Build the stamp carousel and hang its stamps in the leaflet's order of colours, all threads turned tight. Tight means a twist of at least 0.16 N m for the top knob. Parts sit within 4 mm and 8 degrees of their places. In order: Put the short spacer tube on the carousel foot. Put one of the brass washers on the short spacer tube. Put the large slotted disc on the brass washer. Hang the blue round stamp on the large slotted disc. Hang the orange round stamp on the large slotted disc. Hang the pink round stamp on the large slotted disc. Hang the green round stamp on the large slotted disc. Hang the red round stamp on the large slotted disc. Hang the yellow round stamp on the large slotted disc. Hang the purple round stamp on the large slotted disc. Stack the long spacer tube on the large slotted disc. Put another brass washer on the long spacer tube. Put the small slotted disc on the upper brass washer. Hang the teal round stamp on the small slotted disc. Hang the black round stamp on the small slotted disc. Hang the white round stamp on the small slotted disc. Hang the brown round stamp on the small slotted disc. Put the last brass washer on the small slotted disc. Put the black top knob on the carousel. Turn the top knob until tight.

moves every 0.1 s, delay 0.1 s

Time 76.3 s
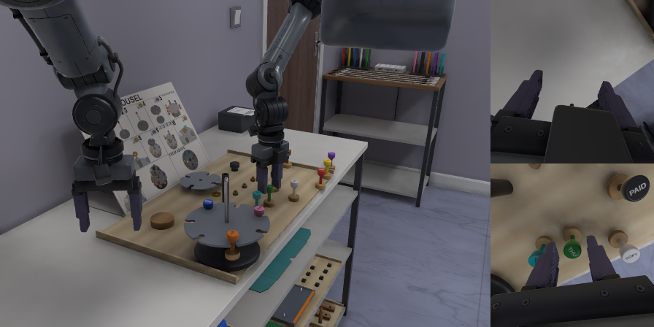C523 R517637533500600500576500565041e544517583 L440608432500600500600500507082e445495373

hold
R500500500500500500460
hold
hold
hold
hold
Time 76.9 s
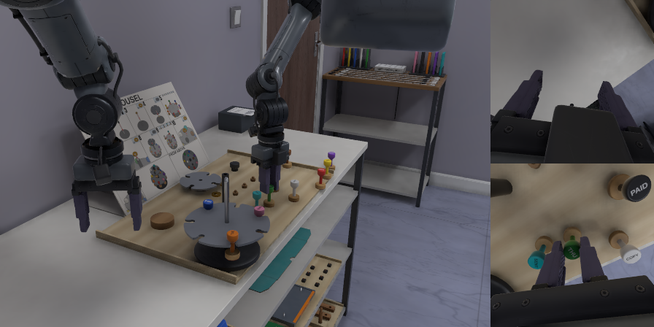C523 R517637533500600500576500565023e544517583 L440608432500600500600500507082e445495373

hold
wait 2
R500494500
R500486500
R500474501
R499465500
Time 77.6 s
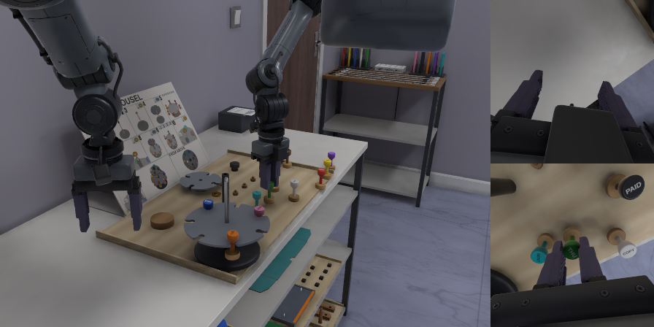C523 R517633533500600500576501565022e545515584 L440608432500600500600500507082e445495373

R495462497e499481505
R490466492e489485500
R479478484e474494492
R469490476
R461497471
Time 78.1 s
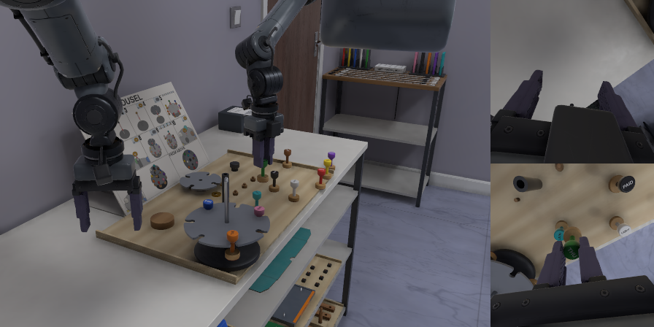C523 R511617528500600500576501565022e542507585 L440608433500600500600500507082e445495373

R459499469
R460500469
R459500469
R459500469
R459500469e464502466
